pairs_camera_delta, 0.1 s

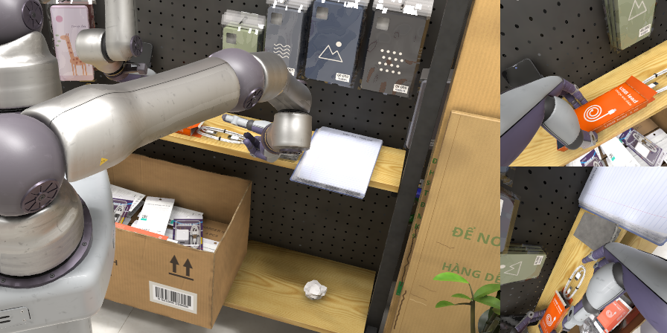R -17 -79 1433, -75 -23 62, 50 42 76, 72, tips 17 -12 136, 28 115 137, 5 37 99, -11 31 88. L -244 -133 1541, 14 85 51, -33 53 -78, 55, tips 17 -15 137, 26 -86 138, 5 -86 138, -15 -86 134. Camera 825, 6 -81 -58

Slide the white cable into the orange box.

R: position x=+0 y=+3 z=+2 grip=+1 thumb thumb_x=+0 thumb_y=+0 thumb_z=+0 middle middle_x=+0 middle_y=+1 middle_z=+0 ring ring_x=+0 ring_y=-1 ring_z=+1 | L: position x=+0 y=+0 z=+0 grip=-15 thumb thumb_x=+1 thumb_y=-11 thumb_z=-1 index index_x=-1 index_y=+7 index_z=-1 middle middle_x=+0 middle_y=+3 middle_z=+0 ring ring_x=+0 ring_y=+0 ring_z=+0
